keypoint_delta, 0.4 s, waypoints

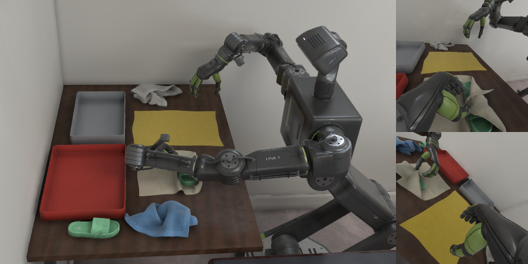R 88 980 1715, -1 100 0, -95 -1 -33, 69, tips 15 5 124, 21 89 126, 4 89 125, -13 89 121, -27 92 108. L -14 1084 1402, 67 72 15, 17 5 -98, 35, tips 15 -22 124, 21 -72 125, 4 -72 125, -13 -72 122, -28 -74 109. Base. Camera 1935, 3 56 83, 100 -6 0

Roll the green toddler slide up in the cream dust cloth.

R500500500504500502496500499t500501500i500499500m501500500r500499500l500500500 L501496499499504489495502514t500507500i500493500m500493500r500493500l500493500 B500500500
